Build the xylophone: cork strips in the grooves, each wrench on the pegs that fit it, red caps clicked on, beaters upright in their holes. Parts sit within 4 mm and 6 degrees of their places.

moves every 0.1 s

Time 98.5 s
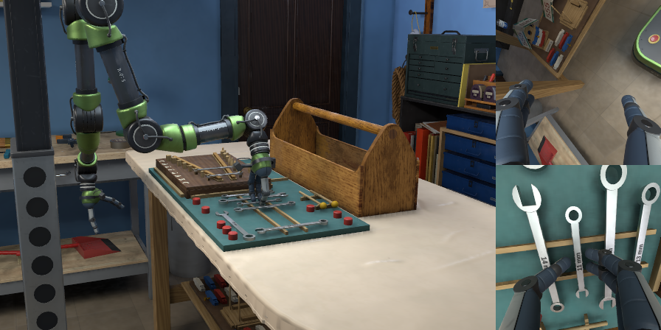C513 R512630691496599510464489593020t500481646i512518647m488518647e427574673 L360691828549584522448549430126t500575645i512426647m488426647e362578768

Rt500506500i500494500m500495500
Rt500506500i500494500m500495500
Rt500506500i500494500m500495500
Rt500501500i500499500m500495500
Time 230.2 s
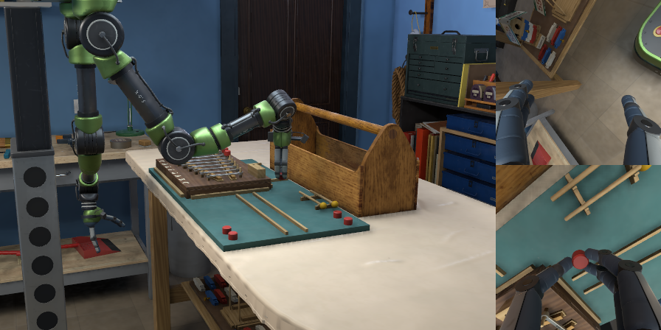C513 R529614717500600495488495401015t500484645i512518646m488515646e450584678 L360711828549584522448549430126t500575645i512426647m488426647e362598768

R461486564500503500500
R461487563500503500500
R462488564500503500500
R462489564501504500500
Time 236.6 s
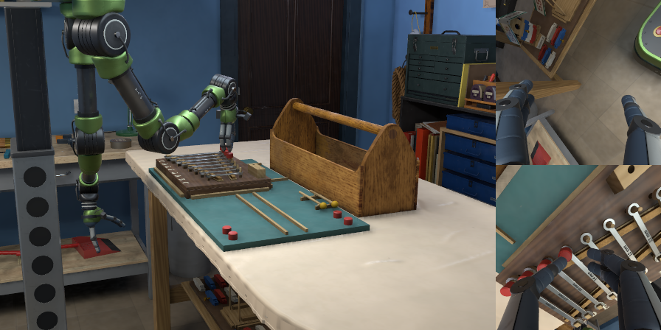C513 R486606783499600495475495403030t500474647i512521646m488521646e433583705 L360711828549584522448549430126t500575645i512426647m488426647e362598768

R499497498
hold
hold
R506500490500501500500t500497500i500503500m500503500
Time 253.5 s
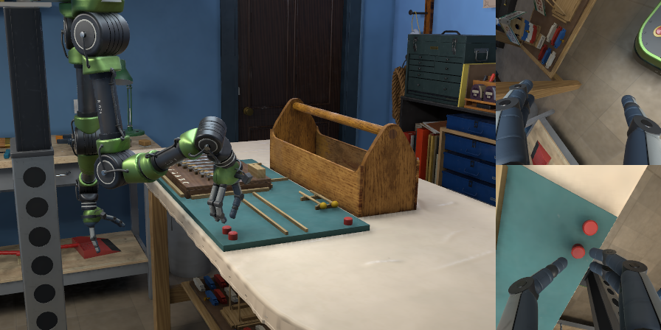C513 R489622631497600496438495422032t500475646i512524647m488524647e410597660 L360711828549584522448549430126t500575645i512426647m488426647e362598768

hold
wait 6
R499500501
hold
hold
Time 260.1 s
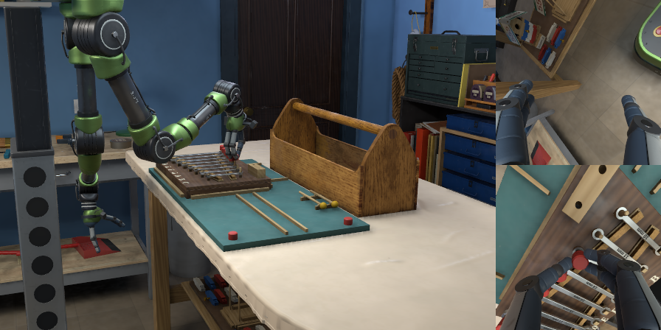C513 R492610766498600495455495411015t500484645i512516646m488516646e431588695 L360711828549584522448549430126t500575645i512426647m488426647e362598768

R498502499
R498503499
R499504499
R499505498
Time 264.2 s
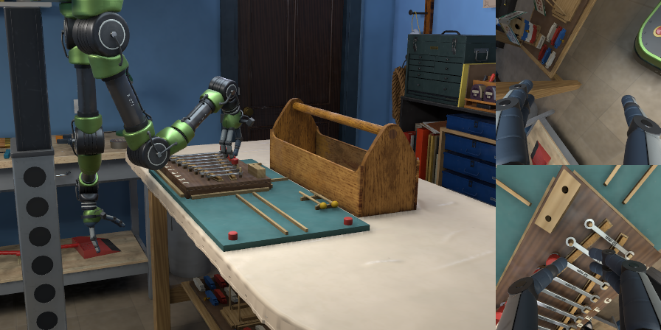C513 R490606751498600495454495411032t500475646i512524647m488524647e427591687 L360711828549584522448549430126t500575645i512426647m488426647e362598768

R502503428500503500500
R501504426500503500500
R501504426500503500500
R501505426500504500500
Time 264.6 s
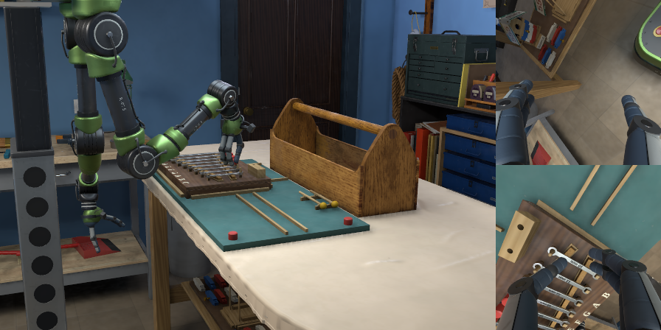C513 R491607728498600496451495413032t500475646i512524647m488524647e421595675 L360711828549584522448549430126t500575645i512426647m488426647e362598768

R501505426
R502505426499503500500
R501505425499503500500
R502506426499503500500
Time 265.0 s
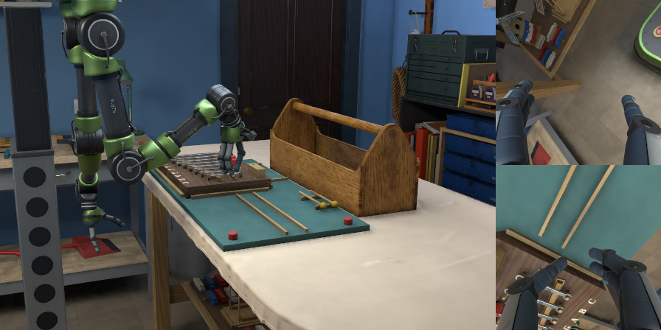C513 R491609705497600496448495415032t500475646i512524647m488524647e414597668 L360711828549584522448549430126t500575645i512426647m488426647e362598768

R501506425499504500500
R501506426
R501507426499503500500
R501507426499503500500
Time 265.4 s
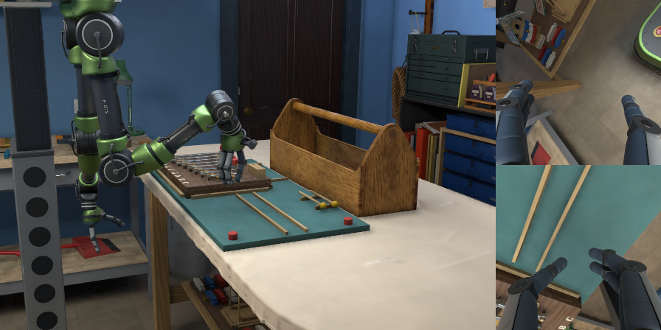C513 R492611684497600496445495416032t500475646i512524647m488524647e409597665 L360711828549584522448549430126t500575645i512426647m488426647e362598768

R501507426499503500500
R501508426499504500500
R501508426
R501509426500503500500
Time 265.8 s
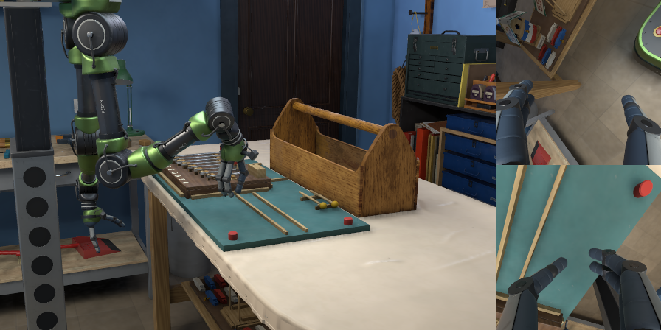C513 R493613661497600496442495418032t500475646i512524647m488524647e410597662 L360711828549584522448549430126t500575645i512426647m488426647e362598768

R501509426500503500500
R501511427499503500500
R501512430499503500500
R501512439499503500500
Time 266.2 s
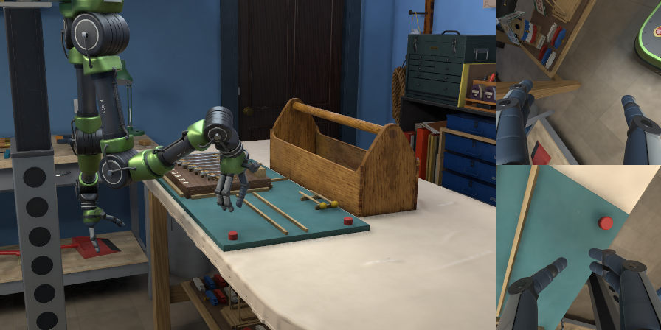C513 R494617635497600496440495420032t500475646i512524647m488524647e415597658 L360711828549584522448549430126t500575645i512426647m488426647e362598768

R501511451
R500510465
R500508477499501500500
R499507487
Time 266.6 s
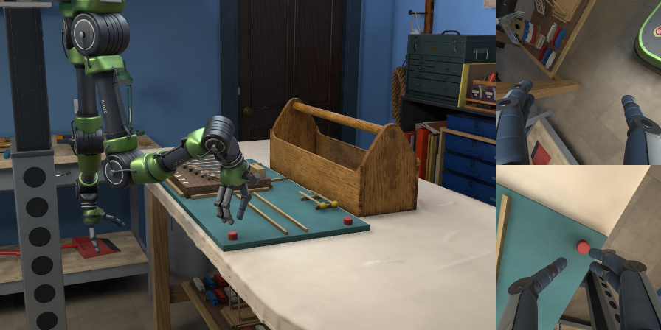C513 R494621622497600497438495422032t500475646i512524647m488524647e418596654 L360711828549584522448549430126t500575645i512426647m488426647e362598768

R499506493
hold
hold
hold
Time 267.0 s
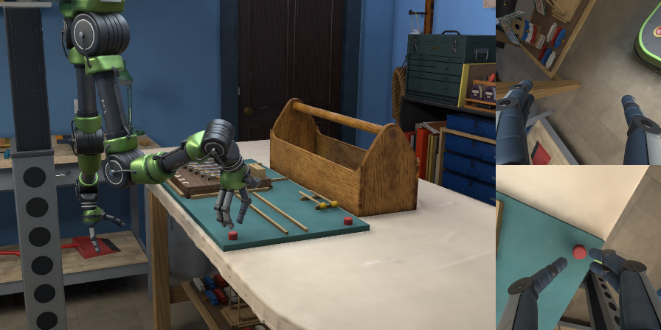C513 R494622620497600496438495422032t500475646i512524647m488524647e418596654 L360711828549584522448549430126t500575645i512426647m488426647e362598768

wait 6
R499499501
hold
hold
hold
R499509500
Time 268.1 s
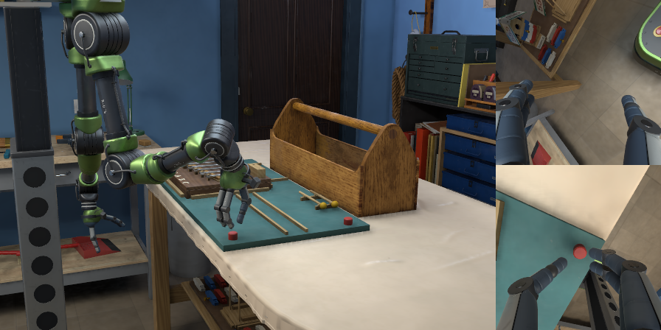C513 R494622620497600496438495422032t500475646i512524647m488524647e418596654 L360711828549584522448549430126t500575645i512426647m488426647e362598768

R499517500
R499521500
R499519500t500504500i500495500m500496500
R499514499t500505500i500494500m500495500
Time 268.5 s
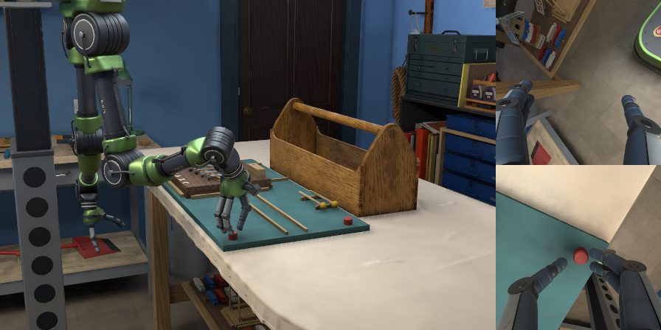C513 R494628620497600496438495422031t500475646i512523647m488523647e416596655 L360711828549584522448549430126t500575645i512426647m488426647e362598768

R499510500t500505500i500494500m500495500
Rt500505500i500494500m500495500
R499502500t500505500i500494500m500495500
Rt500505500i500494500m500495500
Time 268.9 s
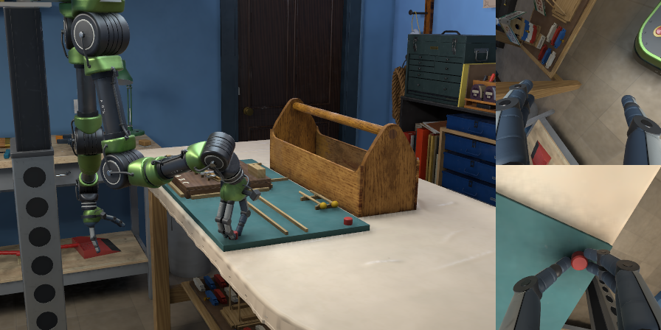C513 R494630620497600496438495422019t500481646i512516647m488518647e416596655 L360711828549584522448549430126t500575645i512426647m488426647e362598768

R499499501t500502499i500497499m500498499
R499493506t500507497i500494497m500495498
R499485514t500512495i500491496m500491497
R499479530500499500500t500513495i500490496m500490497
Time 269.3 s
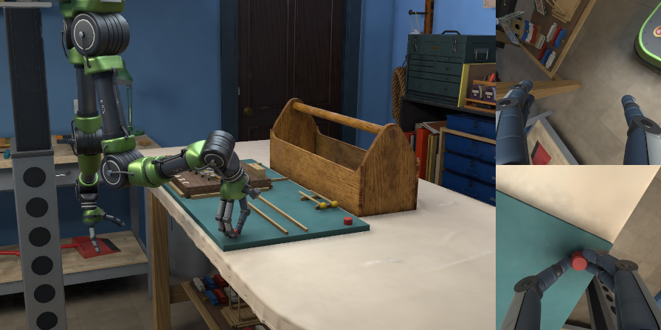C513 R494629622497600496438495422016t500482645i512515647m488517647e416596656 L360711828549584522448549430126t500575645i512426647m488426647e362598768

R499476547500498500500t500513495i500490496m500490496
R499477562500497500500
R500479571500496500500
R499482575501496500500
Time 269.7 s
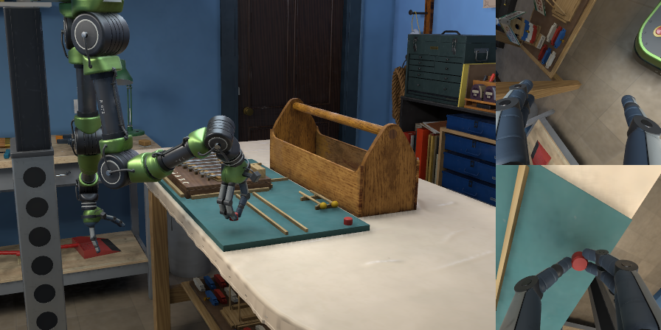C513 R494622638497600495440494420015t500483645i512514647m488516646e412597660 L360711828549584522448549430126t500575645i512426647m488426647e362598768

R499483576501497500500
R499485576501497500500
R500486576501497500500
R500487577501496500500
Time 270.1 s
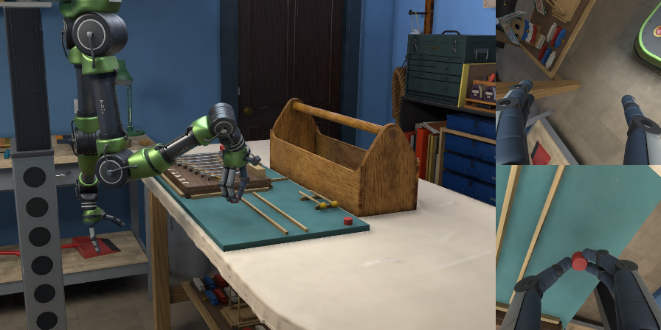C513 R494617663497600495443494418015t500483645i512514647m488516646e409597663 L360711828549584522448549430126t500575645i512426647m488426647e362598768

R499488577501496500500
R499488577501496499500
R499488577501497499500
R500489577501497499500
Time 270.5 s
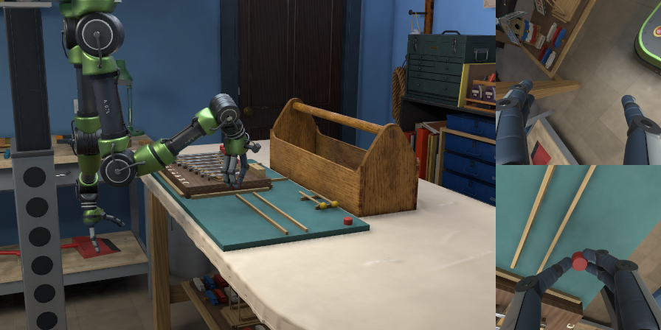C513 R495613687497600495446494416015t500483645i512514647m488516646e411597665 L360711828549584522448549430126t500575645i512426647m488426647e362598768

R500490577501497500500
R500491577501496500500
R500491577501496500500
R499492577501496500500
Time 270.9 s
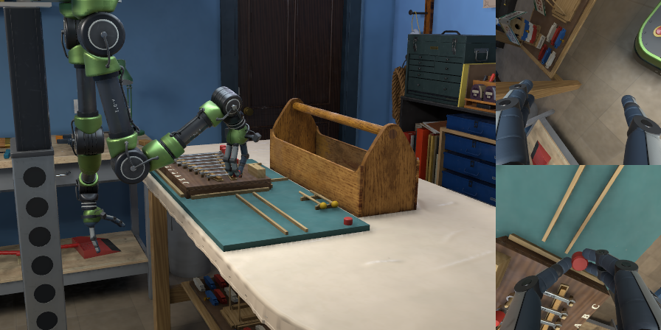C513 R495610711497600495449494414015t500483645i512514647m488516646e418596671 L360711828549584522448549430126t500575645i512426647m488426647e362598768

R499493577501497500500
R499494577501497500500
R499496575501497500500
R499498567501497500500
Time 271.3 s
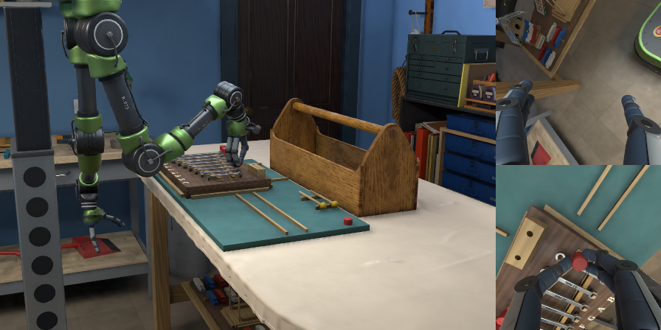C513 R495609733497600495452494412015t500483645i512514647m488516646e426593680 L360711828549584522448549430126t500575645i512426647m488426647e362598768

R499500557501497500500
R499501541
R499502528
R499503516
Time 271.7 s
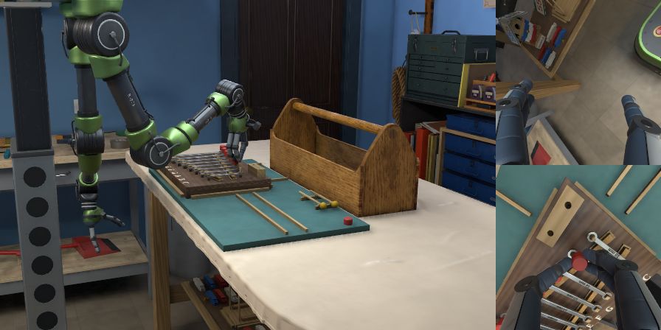C513 R495609752497600495455494411015t500483645i512514647m488516646e430590688 L360711828549584522448549430126t500575645i512426647m488426647e362598768

R499504509
hold
hold
R500500499
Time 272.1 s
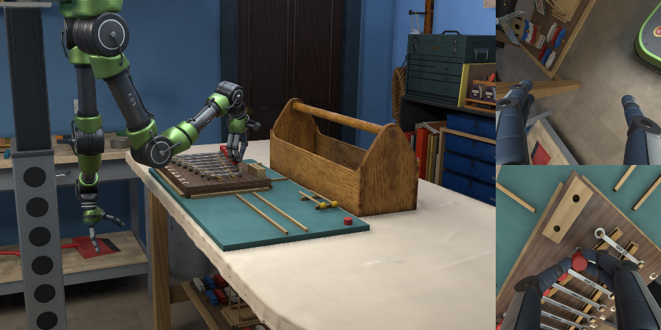C513 R495610754497600495455494411015t500483645i512514647m488516646e430590689 L360711828549584522448549430126t500575645i512426647m488426647e362598768

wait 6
R500499498
hold
hold
R499501497
R499502497
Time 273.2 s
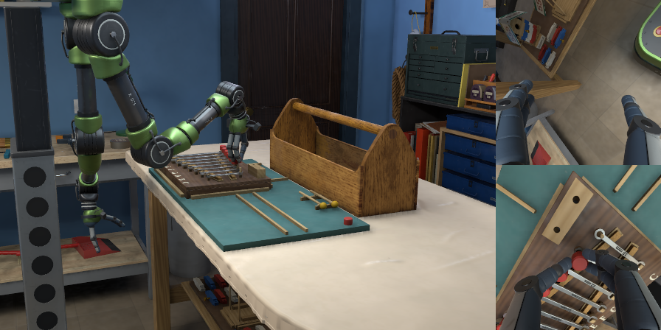C513 R495610754497600495455495411015t500483645i512514647m488516646e430590689 L360711828549584522448549430126t500575645i512426647m488426647e362598768

R499504497
R499504498
R499505498
R499506498t500509497i500493497m500492497
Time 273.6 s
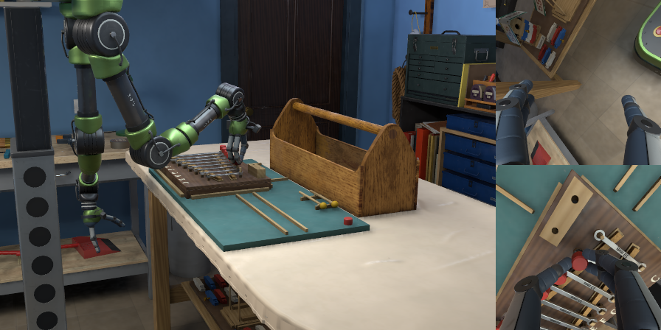C513 R495612754497600495455495411015t500483645i512514647m488516646e430590688 L360711828549584522448549430126t500575645i512426647m488426647e362598768

R499506499t500503499i500497499m500497499
R499505499t500499500i500501500m500501500
Rt500498500i500502500m500502500
R499499499t500497500i500503500m500503500
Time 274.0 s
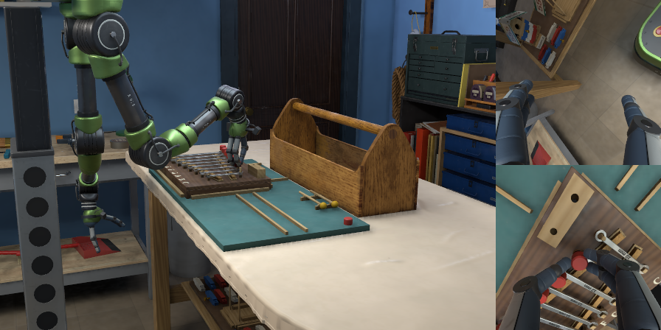C513 R495614754497600495455494411019t500481645i512516647m488518647e429591688 L360711828549584522448549430126t500575645i512426647m488426647e362598768

R499491499i500503500m500503500
R499482498
R497478494i500503500m500501500
R495480490t500499500
